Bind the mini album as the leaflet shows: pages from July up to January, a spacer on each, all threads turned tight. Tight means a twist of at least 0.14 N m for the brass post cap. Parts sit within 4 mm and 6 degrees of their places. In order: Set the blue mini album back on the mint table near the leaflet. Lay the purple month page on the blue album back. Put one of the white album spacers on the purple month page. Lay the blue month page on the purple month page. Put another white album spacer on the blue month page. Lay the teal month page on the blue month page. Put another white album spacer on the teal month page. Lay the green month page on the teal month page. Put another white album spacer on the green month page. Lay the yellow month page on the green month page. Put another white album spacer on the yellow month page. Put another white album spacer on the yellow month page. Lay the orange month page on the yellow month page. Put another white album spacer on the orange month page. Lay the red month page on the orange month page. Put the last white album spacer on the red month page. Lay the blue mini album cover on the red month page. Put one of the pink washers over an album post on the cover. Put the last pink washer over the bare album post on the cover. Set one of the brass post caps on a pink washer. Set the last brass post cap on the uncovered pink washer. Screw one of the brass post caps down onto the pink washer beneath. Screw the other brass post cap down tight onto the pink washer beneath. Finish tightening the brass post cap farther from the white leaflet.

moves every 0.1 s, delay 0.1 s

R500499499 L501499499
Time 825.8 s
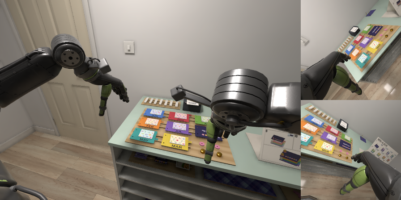C527 R541567319500600500556500583096t515488623i521606624m504606625r487607622l472604602e592525256 L464557355500600501444500417096t515512623i521394624m504394625r487393622l472396602e389541305 E533527

hold
R499501498500500502500
R496503497499499505500
R493505495498498508500e504503498
R489506494498498511500e505502497
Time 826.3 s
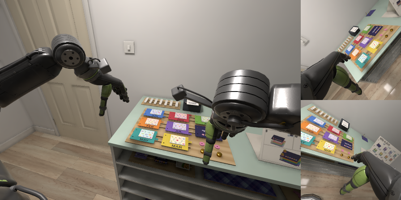C527 R539568318495600498555504584096t515488623i521606624m504606625r487607622l472604602e592526256 L464557355500600500444500417096t515512623i521394624m504394625r487393622l472396602e389540305 E533527

R486506493497499514500e507505497
R482507491496498518500e509508496
R479506489495498521500e511510495
R476503487495499524500e512511494
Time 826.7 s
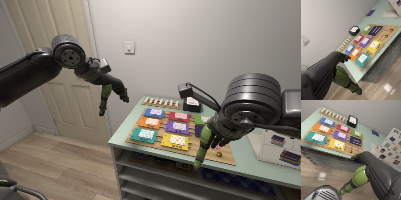C527 R531571315472596493549521584096t515488623i521606624m504606625r487607622l472604602e596528255 L464557355500600500444500417096t515512623i521394624m504394625r487393622l472396602e389541305 E533527

R474500485494501528500e514512492
R472495484493501531500e515513491
R472488484492502533500e515514490
R473481484490504536500e516517489
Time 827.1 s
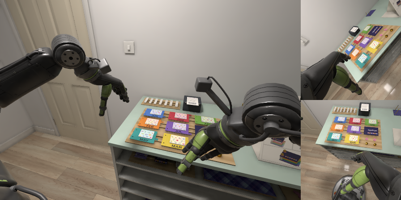C527 R518570309434574486535547581096t515488623i521606624m504606625r487607622l472604602e601533251 L464557355500600500444500417096t515512623i521394624m504394625r487393622l472396602e389541305 E533527

R476473485489507539500e516518487
R482466488488509541500e517517484
R489460492487511542500e517519483
R499454497485513544500e516520482
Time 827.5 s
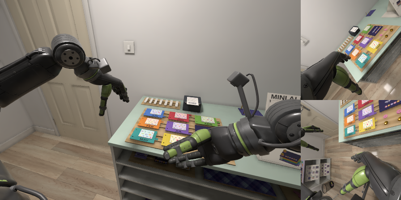C527 R507556304403522487507573568096t515488623i521606624m504606625r487607622l472604602e608540246 L464557355500600500444500417096t515512623i521394624m504394625r487393622l472396602e389541305 E533527

R510452503484514545500e515520481
R522453509482516545500e515521479
R535457515480519545500e514523478
R548464520479521545500e513521476
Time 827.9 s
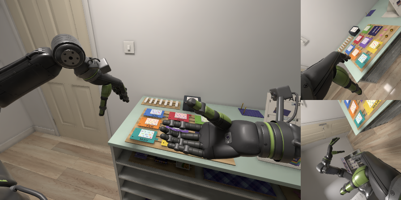C527 R513533308411456513468580551096t515488623i521606624m504606625r487607622l472604602e615548237 L464557356500600500444500417096t515512623i521394624m504394625r487393622l472396602e389541305 E533527

R559475522478522545500e512520474
R569489523476524544500
R576501521475525544500
R577504514474523547500e506516476
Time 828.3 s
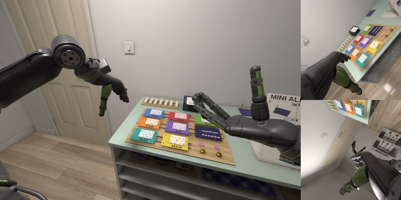C527 R542524319467425558435562544096t515488623i521606624m504606625r487607622l472604602e620557226 L464557356500600500444500417096t515512623i521394624m504394625r487393622l472396602e389541305 E533527

R575504505474520553500e505513477
R569511498475518555500e504509479
R567520493476518556500e504511479
R566532489477518556500e502515480
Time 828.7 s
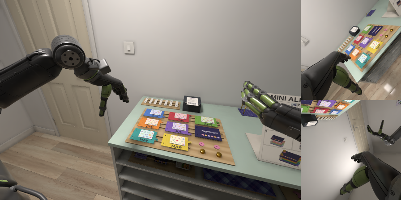C527 R577529322540458582415518550096t515488623i521606624m504606625r487607622l472604602e623562215 L464557356500600500444500417096t515512623i521394624m504394625r487393622l472396602e389541305 E533527

R560539484479518554500e501514480
R550543479481519552500e500511482
R539544473482519549500e500512481
R528542469483518546500e499510482 L500499499
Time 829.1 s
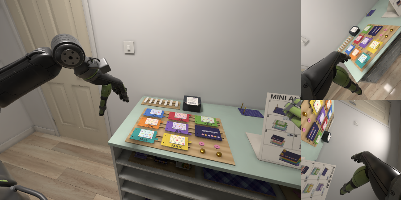C527 R602550314567529568437474573096t515488623i521606624m504606625r487607622l472604602e623567206 L464557356500600500444500417096t515512623i521394624m504394625r487393622l472396602e389541305 E533527

R520540466483518542500e499508483
R512535465484517537500e499506484
R506531465485517533500e499505485
R502526465485516530500e499503486
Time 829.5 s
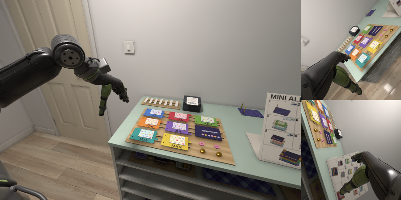C527 R609569298547579539479467592096t515488623i521606624m504606625r487607622l472604602e623571198 L464557356500600500444500417096t515512623i521394624m504394625r487393622l472396602e389541305 E533527

R499521468487514526500e498503489
R497517470488513522500e498503491
R496513473489511518500e499501491
R496510476490509515500e499500492
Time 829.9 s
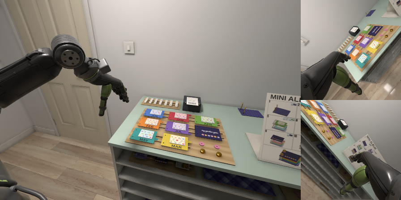C527 R607579283519597515509483598096t515488623i521606624m504606625r487607622l472604602e622573192 L464557356500600500444500417096t515512623i521394624m504394625r487393622l472396602e389541305 E533527

R496508479491508512500e499501494
R496505484493506509500e499501497
R497503489495504507500
R499502493497503504500
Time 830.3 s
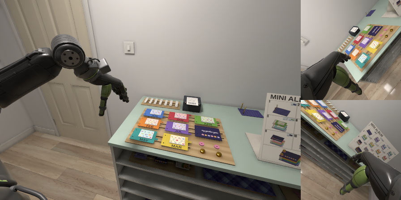C527 R604582275503600502522497598096t515488623i521606624m504606625r487607622l472604602e621573189 L464557356500600501444500417096t515512623i521394624m504394625r487393622l472396602e389541305 E533527

R500500496
hold
hold
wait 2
L500500500
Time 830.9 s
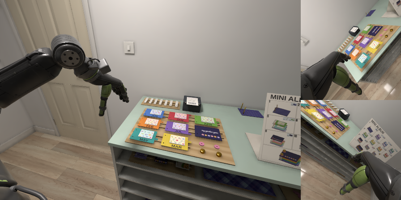C527 R604583273500600500524500597096t515488623i521606624m504606625r487607622l472604602e621573188 L464557356500600501444500417096t515512623i521394624m504394625r487393622l472396602e389541305 E533527

L499502501500499500500
L498505502500498500500e499501498
L496507504500496501500e498500497
L495509505500495501500e497500496
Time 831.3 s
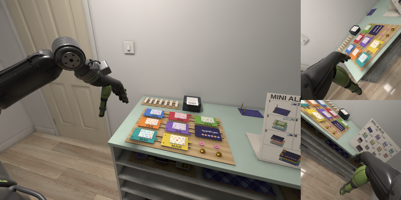C527 R604582273500600500524500597096t515488623i521606624m504606625r487607622l472604602e621572188 L463559356499600500446500416096t515512623i521394624m504394625r487393622l472396602e388542305 E533527

L495512505501495500500e497503496
L494514505501495500500e497505496
L494516506500495500500e497504496
L494518506500494500500
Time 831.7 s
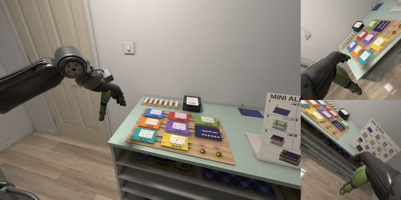C527 R604582273500600500524500597096t515488623i521606624m504606625r487607622l472604602e621573188 L460564359499600501453500412096t515512623i521394624m504394625r487393622l472396602e387543303 E533527

L493518505500494501500e496506496
L494519504500494500500e497505496
L495519504500495500500e497507497
L495518503500495500500e497507497
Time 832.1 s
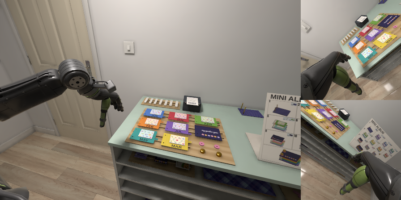C527 R604582273500600500524500597096t515488623i521606624m504606625r487607622l472604602e621573188 L458573361499600500461500408096t515512623i521394624m504394625r487393622l472396602e385545301 E533527

L497518502500496499500e498506497
L498516501500497500500e498506498
L498514500500497500500e498505498
L499512500e498504498
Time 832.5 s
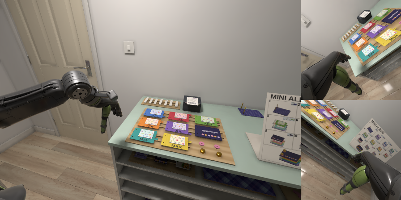C527 R604582273500600500524500597096t515488623i521606624m504606625r487607622l472604602e622573188 L456581362499600500466500406096t515512623i521394624m504394625r487393622l472396602e384548300 E533527

L500509500500498499500e499504499
L500507500e499504499
L500503500
hold
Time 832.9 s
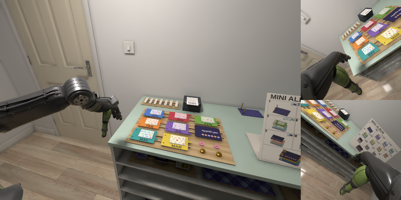C527 R604582273500600500524500597096t515488623i521606624m504606625r487607622l472604602e621572188 L456585362500600500468500405096t515512623i521394624m504394625r487393622l472396602e384550300 E533527

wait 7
Li498500500m500512501r500507501l500501500
Li496500500m500543488r500533498l502518507
Li495500500m502559464r502562474l505549500
Lm502546454r502556453l507563475
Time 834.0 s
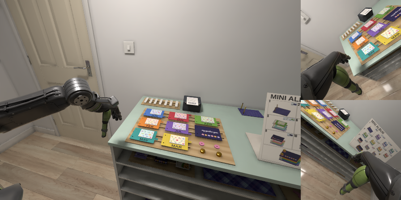C527 R604582273500600500524500597096t515488623i521606624m504606625r487607622l472604602e621573188 L456585362500600500468500405095t515512623i519394624m504409625r487404623l472400604e384550299 E533527

Li498500500m502521464r503533451l505546453
Lm501505484r502508471l503518460
Lm500502493l500501479
Lm500501495l501500496
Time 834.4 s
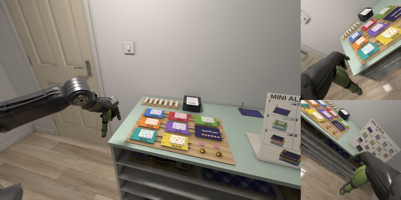C527 R604582273500600500524500597096t515488623i521606624m504606625r487607622l472604602e621573188 L456585362500600500468500405072t515512623i516395624m506456579r490460572l478462567e384550299 E533527

Lr500499496l501499496 B502500498
B508500489
L501499500r500500498l500500498 B518500477
Lr500500499l500500499 B528499464
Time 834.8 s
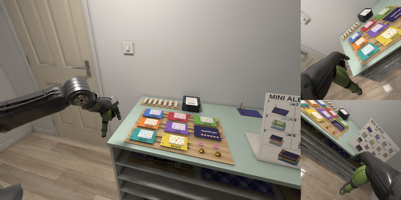C527 R604582273501600501524499597096t515488623i521606624m504606625r487607622l472604602e622573189 L456585363500600500468501405072t515512623i516395624m506457574r490460567l479461560e384550300 E533527

R503502504499500501500 B538498452
B545498442
B550498435
B554497429
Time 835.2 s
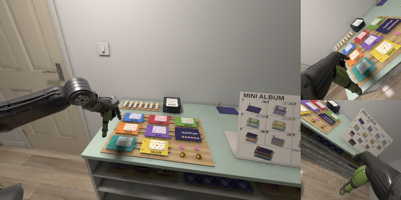C527 R604582274500600500523500597096t515488623i521606624m504606625r487607622l472604602e622573189 L457585363500600500468500405072t515512623i516395624m506457574r490460567l479461559e384550300 E533527

B558496426
B558496425
B557496427
B554496430
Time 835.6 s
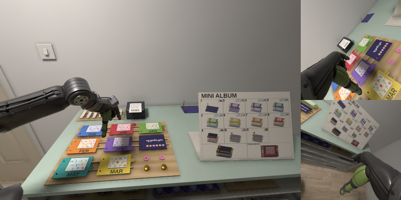C527 R604582273500600500524500597096t515488623i521606624m504606625r487607622l472604602e622573188 L456585362500600500468500405072t515512623i516395624m506457574r490460567l479461559e384550299 E533527

B550497435
B543498443
B536498453
B528499464
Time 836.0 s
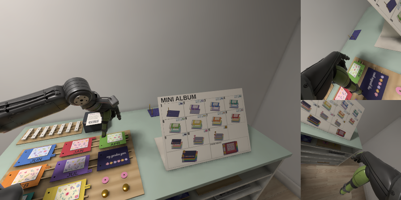C527 R604583273500600500524500597096t515488623i521606624m504606625r487607622l472604602e621572187 L456585362500600500468500405072t515512623i516395624m506457574r490460567l479461559e383550299 E533527

B518500477
B508500490
hold
hold
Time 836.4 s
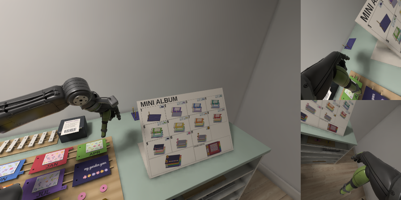C527 R604582273500600500524500597096t515488623i521606624m504606625r487607622l472604602e621572187 L456585362500600500468500405072t515512623i516395624m506457574r490460567l479461559e383549298 E533527

hold
hold
hold
hold
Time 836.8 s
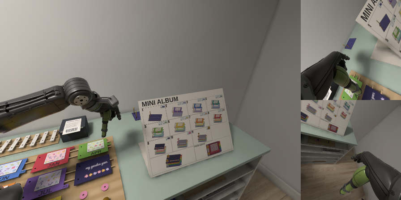C527 R604582273500600500524500597096t515488623i521606624m504606625r487607622l472604602e622573189 L456585362500600500468500405072t515512623i516395624m506457574r490460567l479461559e384550300 E533527

hold
hold
L499500507t500491501i499509501
L497501516500501500500t500488501i499511501
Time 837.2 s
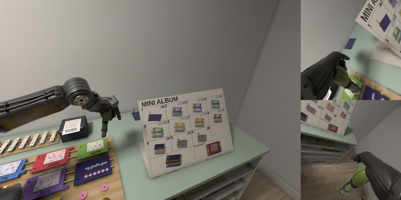C527 R604582273500600500524500597096t515488623i521606624m504606625r487607622l472604602e622573189 L456585363500600500468500405071t515512623i516395624m506457574r490460567l479461559e384550300 E533527

L495503524t500487501i500513501
L494503531500502500500t500490497i500513491
L493504539t500489491i500513486
L493505546501502500500t501486483i501512483
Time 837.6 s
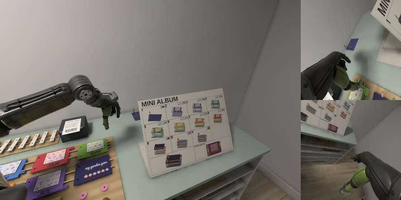C527 R604582273500600500524500597096t515488623i521606624m504606625r487607622l472604602e622573189 L454586374500600500466500406046t515496623i515414621m506457574r490460567l479461559e386552304 E533527

L496507548501503500500i501510489
L500509549500503500500t501489490i502511496
L506512549500502500500t500490496i501510499
L512513548501502500500t501490499i501505500
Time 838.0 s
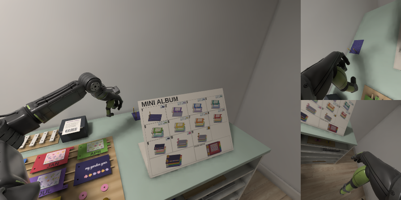C527 R604582273500600500524500597096t515488623i521606624m504606625r487607622l472604602e622573188 L453590396500600499462499407024t517482607i517428608m506457574r490460567l479461559e394560315 E533527

L518514545501502500500t500497500i500503500
L523516541501502500500
L527517538501502500500e543508525
L528516535502502500500t500498500i500501500
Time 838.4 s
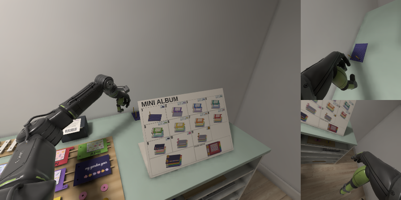C527 R604582273500600500524500597096t515488623i521606624m504606625r487607622l472604602e621573188 L461598415500600499459499409017t517476607i517432608m506457574r490460567l479461559e412569329 E533527

L526513529502502500500t500500499
L522511523501502500500t501497499i501504499m500500499r500500498
L516507517i500501500m500499500r500500499
L510504511t500497499i500503499
